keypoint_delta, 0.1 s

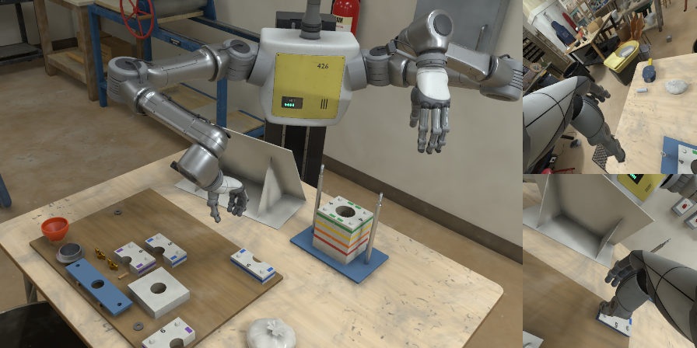R -56 802 1089, 1 100 0, 68 -1 74, 39, tips 14 24 133, 25 78 135, 6 79 135, -11 81 132. L 382 489 999, 0 100 0, -2 0 100, 104, tips 9 10 133, 25 -112 135, 6 -113 135, -11 -113 131. Base. Camera 953, 3 52 85, 100 -6 0

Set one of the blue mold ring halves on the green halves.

R440521496496500495501501502t499497500i500502500m500501500r500500500 L500500500499500500499500500 B500500500
